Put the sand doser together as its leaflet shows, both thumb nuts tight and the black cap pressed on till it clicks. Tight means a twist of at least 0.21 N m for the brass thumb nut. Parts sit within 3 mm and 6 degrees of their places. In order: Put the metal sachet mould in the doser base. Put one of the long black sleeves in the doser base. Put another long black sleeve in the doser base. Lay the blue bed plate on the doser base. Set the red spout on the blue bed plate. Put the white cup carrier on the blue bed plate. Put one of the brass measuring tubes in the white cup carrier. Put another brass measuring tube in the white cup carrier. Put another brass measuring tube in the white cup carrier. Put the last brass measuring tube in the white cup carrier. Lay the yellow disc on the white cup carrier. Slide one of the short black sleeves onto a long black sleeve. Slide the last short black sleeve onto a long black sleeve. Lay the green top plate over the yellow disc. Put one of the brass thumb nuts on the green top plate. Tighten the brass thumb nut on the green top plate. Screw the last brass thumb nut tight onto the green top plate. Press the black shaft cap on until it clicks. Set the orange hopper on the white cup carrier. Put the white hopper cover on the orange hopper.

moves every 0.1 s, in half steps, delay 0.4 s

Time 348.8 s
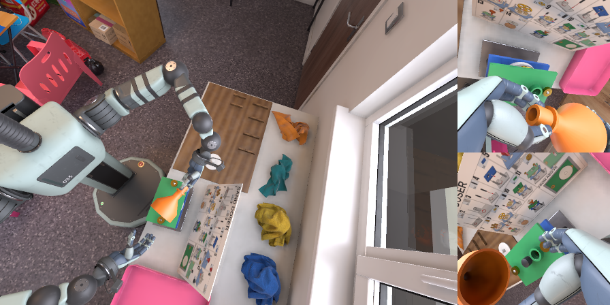C569 R450689242549504587522596484081t513478597i518600597m503600599r490601596e352637197 L479685281440501420499400499018t510477604i519446605m505447604r491464547e468651378

R499508504507506510500
R499506502
R497502500
hold
hold
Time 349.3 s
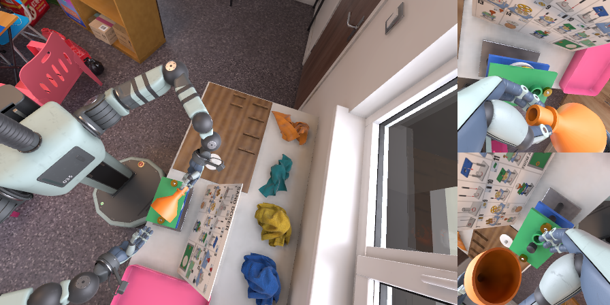C569 R451687245559500581501600500081t513478597i518600597m503600599r490601596e354638197 L479685281440501420498400499018t511477604i519446605m505447604r491464547e468651378

hold
hold
L494498501
hold
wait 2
R511498518500504500500
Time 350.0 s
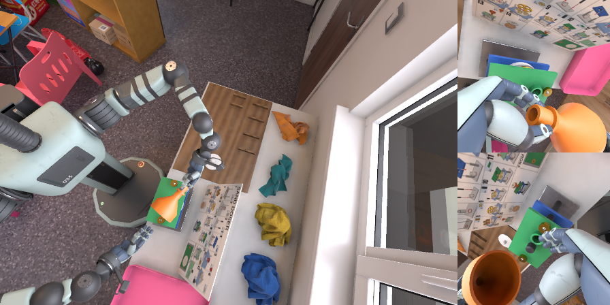C569 R451688245560500580499600501081t513478597i518600597m503600599r490601596e355638197 L478685281440501420498400499018t511477604i519446605m505447604r491464547e468651378

R527496538500508500500
R533496545499508502500
R532498544499508502500 L499500502
R527498538
R520498530
R518498526
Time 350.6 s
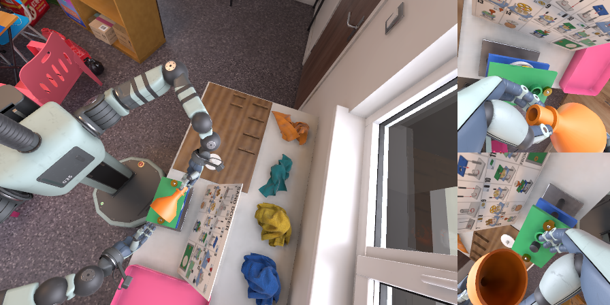C569 R454687249562500578499600501081t513478597i518600597m503600599r490601596e358637199 L478685281440501420498400499018t511477604i519446605m505447604r491464547e468651378

R516500522
R508500513
hold
Lt506473489
hold
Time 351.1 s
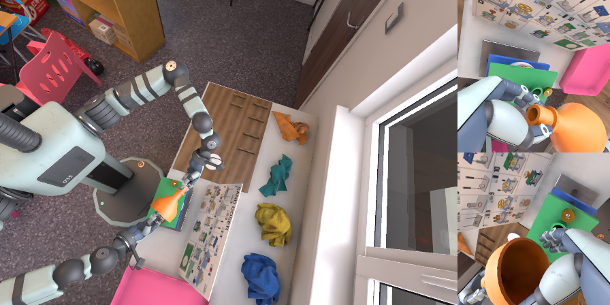C569 R462687259565501576498600500081t513478597i518600597m503600599r490601596e367636203 L478686281440501420498400499018t511477604i519446605m505447604r491464547e468651378

Rt500502501i500498501m500498501r500498501
Rt500506503i500495503m500494503r500494503
Rr500494503
Ri500496503m500495503r500495503
Rt500501501i500496503m500496503r500496503
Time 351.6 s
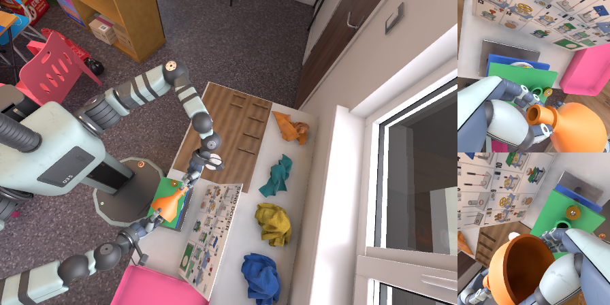C569 R464687261565501576498600500081t513478597i518600597m503600599r490601596e369636204 L478686281440501420498400499018t512477604i519446605m505447604r491464547e468651378

Rt500496498i500495503m500496503r500496502
Ri500493503m500495502r500495502
Ri500498501m500494501r500495502
Rm500494500
Rm500495500r500496501
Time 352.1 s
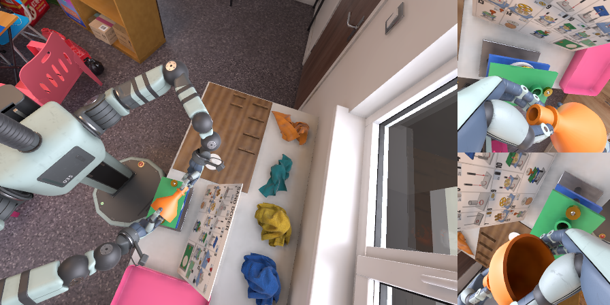C569 R464687261565501576498600500081t513483600i517595601m503594603r490594600e369636204 L478686281440501420498400499018t512477604i519446605m505447604r491464547e468651378

Rm500495500r500495500
Rm500494500
Rt500505502i500495501m500498500r500496500
Rt500515505i500490503m500496500
Rt501524507i500485504m500493501
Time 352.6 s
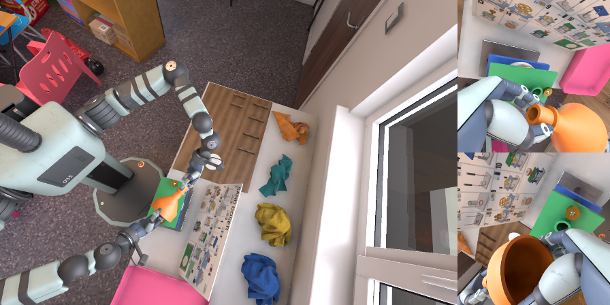C569 R464688260565501576498600500081t513479598i518592603m503586605r490588602e369636204 L478685281440501420499400500018t512477604i519446605m505447604r491464547e468651378

Rt501523505i500486503m500491500 Lt503473490
Rt500521504i499482504m500486500
Rt499522503r499498500
Rt499521503i499482504
Ri499481504m501487500
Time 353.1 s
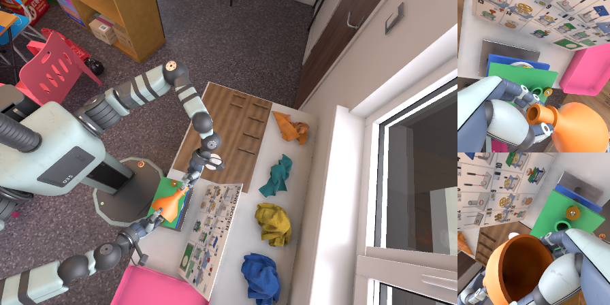C569 R464687260565501576498600500081t513487601i518588604m503584605r490582602e369636204 L478686281440501420499400500018t513477604i519446606m505447604r491464547e468651379

hold
Lt501479493i499514495m500508497
Lt500493498i500505499m500503499
Lt500501500i500499500m500499500
Rt498519503i499479504m501486500
Lt500501500i499499500m500499500
Lt500501500i499500500
Ri499482504 Lt500503500i499498500m500498500
Lt500507500i500493499m500493500r500501502
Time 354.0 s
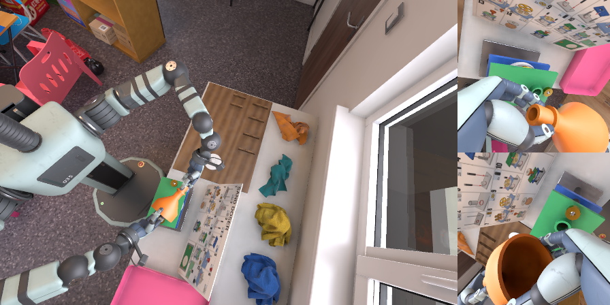C569 R464687260565501576498600501081t513488602i518589604m503584605r489581602e369636203 L478686281440501420499400499021t513479604i520444606m505446604r491464547e468651378

Ri499481504 Lt500511500i501489499m500487500r501502505
Ri498478505r501499500 Lt500511500i501486499m501483500r501502505
Lt500506500i501492500m501484500r500501505
Rt498519503i498479505r501496500 Lt500502500i500498500m501496500r500500504
R497498500497500500500 L499498504i500502500m500503500
R497496500493496500500 L511498518m500505501
R496492499488490496500 L525498536498500499500
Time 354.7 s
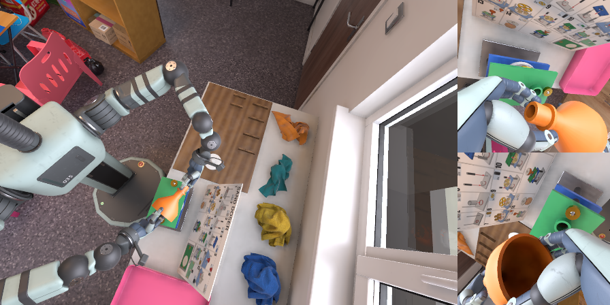C569 R464688261565501576498600500081t513488602i518591604m503584605r489581602e369636204 L478685281440501420499400500043t513489604i519433605m505433605r492466551e468651378

R496494499482484494500 L535502554495502494500
R496496502475478494500t498520503r500497500 L534508561492506487500
R496496502473476492500 L520514550490508477500
R496498502473476492500 L505520534486512472500
R496496499472476491500 L496522525486514469500
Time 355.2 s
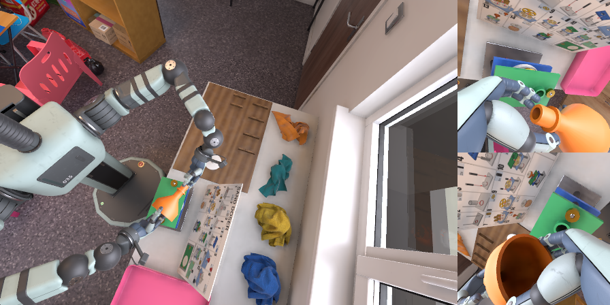C569 R464687260562504578499600495081t513486602i518591603m503584605r490580602e369634205 L481685285440501420498400500047t513491604i520431605m505431605r492466555e468651380

R496496499472476491500t497519503i499478505 L496522525484512468500
R494496501472476494500 L495520526483512467500
R495496504472478494500 L497522528484512468500
R498496503472478491500 L498522526483512470500
R496496502472476491500t497518503 L496522525483512470500
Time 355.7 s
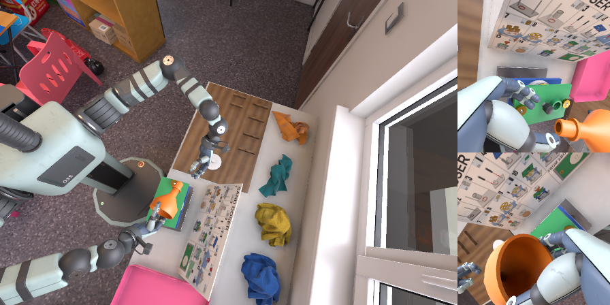C569 R463687261544522587510595471081t513486602i518591603m503584605r489580602e372627212 L486690297433506426478403512047t513491604i520431605m505431605r492466555e464653387

R495496504472476494500 L496520525484512468500
R495496504472476494500 L495520526484512468500
R496496502472476491500 L495522526484512468500
R495496504473476492500 L495522526484514468500
R495496504472476494500 L495522526484514468500
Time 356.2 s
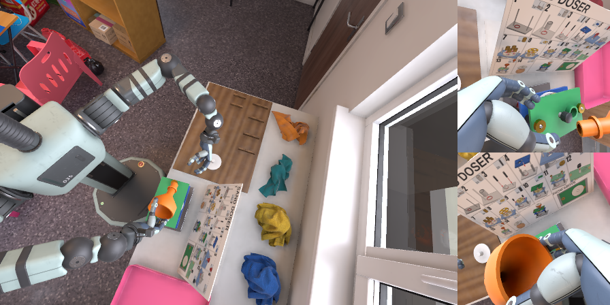C569 R462687262527543586525583451081t513486602i518590604m503584605r489580602e375619222 L486697304428515432453418531047t513491604i520431605m505431605r492466555e460661395

R495498504470476493500t497517503i498478505m502486500 L495522526483512470500
R494496505473476492500 L495520526485512471500
R494496505473476492500 L494520528484512468500
R495496504473476492500 L495520526484512468500
R494496505470476493500e502488537 L495522526484514468500
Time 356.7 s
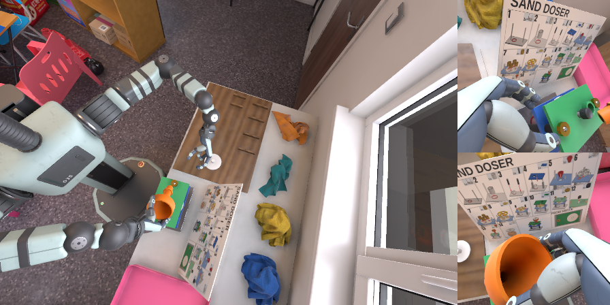C569 R461687262511564576543566438081t513486602i518590604m503584605r489580602e376613233 L486704312427528437435442549047t513491604i520431605m505431605r492466555e454671402

R494496505470476493500e502490537 L495522526483514470500
R496496505473476492500e500490543 L495522526483512470500
R494498505473476492500 L494520525485512471500
R492496507473476492500 L493516522488510473500
R494496505472476494500e498492536 L495512516490508480500
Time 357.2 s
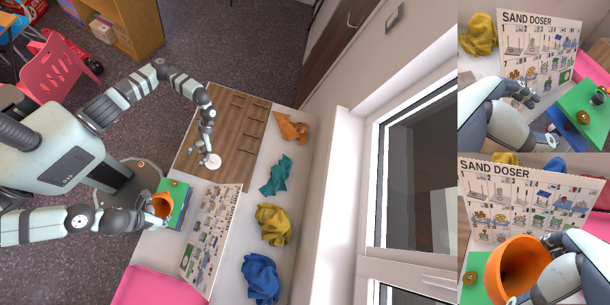C569 R460687263500582557562544436081t513485602i518591604m504584606r489579602e376608244 L485711319430540441429471564047t513491604i520431605m505431605r492466555e447680407

R494498505470476493500e500496520 L496508512491506486500
R494498505473476492500i498476505e500498507 L498504506496504492500
R494496505473476492500e500500503 L497500500
R492498504473478492500e501500506
R492500504478480493500e502502504
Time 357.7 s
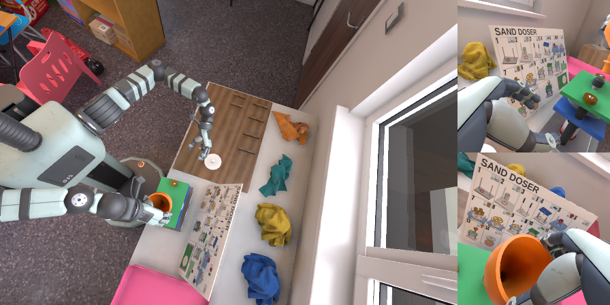C569 R459686264496594533579523443081t513485602i518591604m504584606r489579602e375605255 L485716326436549441432498573047t513491604i520431605m505431605r492466555e442685409

R495510504485486496500e508504499
R496518502494494498500e515508496
R497514500498498499500e512506497
Re506504499
hold
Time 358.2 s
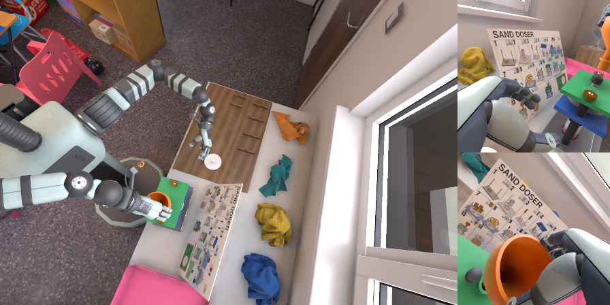C569 R458686264498600507591504459081t513485602i518590604m504584606r489579602e374605256 L485717326436550442433502574047t513491604i520431605m505431605r492466555e441685409

hold
hold
hold
R496508495499500502500
R494518491e514510488
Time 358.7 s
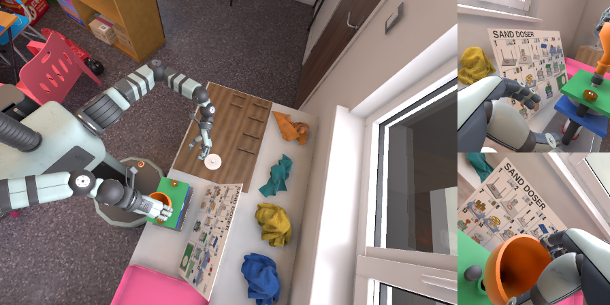C569 R458689265499600504592502461081t513485602i518590604m504584606r489579602e375606255 L485717326436550442433502574047t513491604i520431605m505431605r492466555e441685409

R495514494e512510487
hold
hold
hold
hold
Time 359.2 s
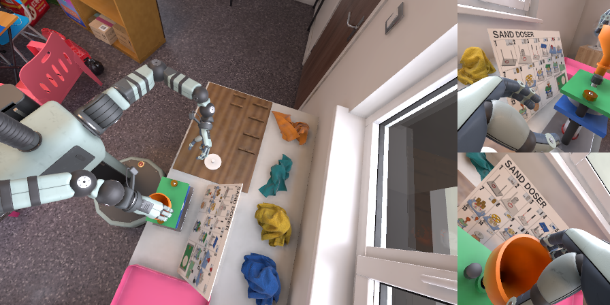C569 R458691264498600503592503461081t513485602i518590604m504584606r489579602e377606254 L485717326436550441433502574047t513491604i520431605m505431605r492466555e441685409

R498504499
R497508498498500499500
R497510498
R497510500
R497514500
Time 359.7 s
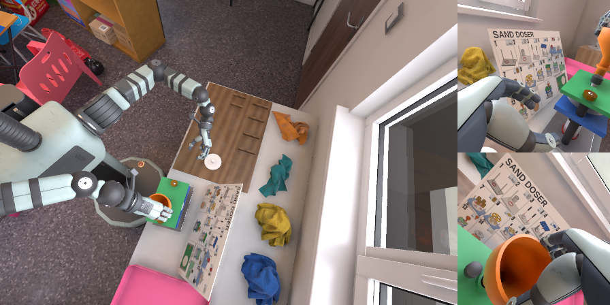C569 R457692264498600503592503461081t513485602i518590604m504584606r489579602e377607253 L485717326436550441433502574047t513491604i520431605m505431605r492466555e441685409

R498520499t498518503m501488499r501499501
R498522499
R497520500r501498501
R496512499
hold
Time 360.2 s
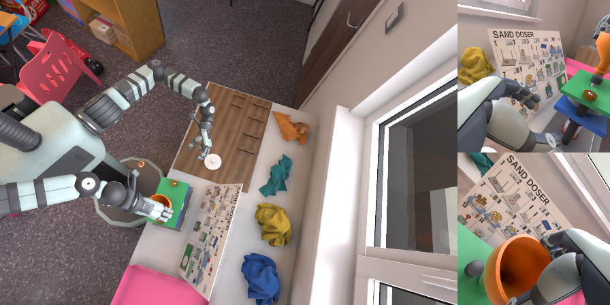C569 R458695264498600502592502461081t513485601i518590604m504583606r489579602e379608254 L485717326436550441433502574047t513491604i520431605m505431605r492466555e441685409

hold
Rt499508502i499488503m500494500r500499500 Lt500496500i500504500m500504500
Rt499500500i500499500m500499500r500500499 Lt500495500i500505500m500505500
Rt500499500i500501500m500501500r500501500 Lt500495500i500505500m500505500
Lt500496500i500504500m500504500
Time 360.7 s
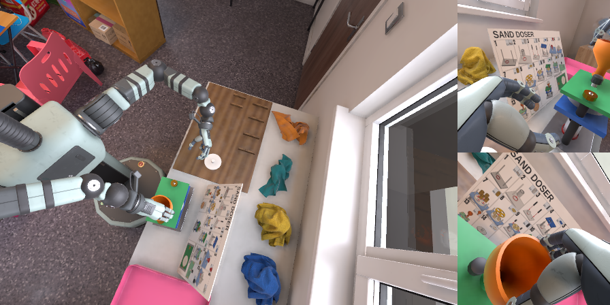C569 R457699263498600502592503461081t513485602i518590604m504583606r490579603e381609253 L485717326436550442433502574047t513491604i520431605m505431605r492466555e441685409

Rt500502500i500501499m500502500r500502501 Lt500496500i500502500
Rt500502500i500502499m500502500r500502500 Lt501487498i500506499m500506498r500500498
Rt500498498i500505496m500505499r500505500 Lt500499500i501500500m500501500r500500501
Rt500496497i500509493m500512495r500513497 Lm500499500r500500501
Rt500496497i499510492m500512495r500513496
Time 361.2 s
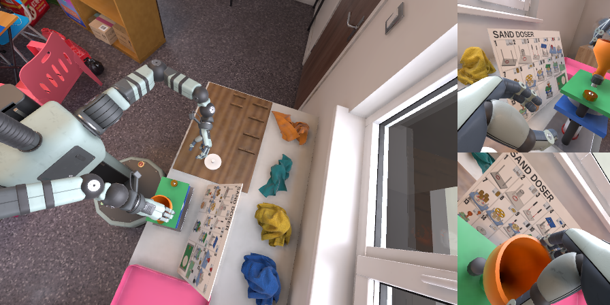C569 R458699263498600502592502461081t513480600i518592603m504584606r490580603e381609253 L485717326436550442433502574035t513485604i520437605m505437605r492466555e441685409

Rt498498499i500506495r500510496
Rt498503502i499500500r500507496
Rt500504502i500497502r500505497
Ri500497502 Li499500500
Rt501502500
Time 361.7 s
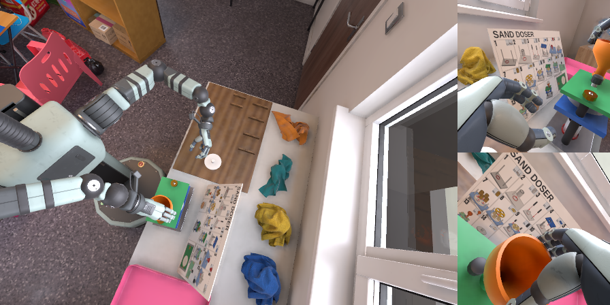C569 R458699263498600502592502461081t513476596i518600597m504597601r489593600e381609253 L485717326436550441433502574032t513483604i520438605m505438605r492466556e441685409

R497486500 L500498500502500497500
R497464500 L503498500504502491500
R494462488507498498500 L507504500508506486500
R486480469518494496500 L513516502513508480500
R481504453526490495500 L517526500516508475500
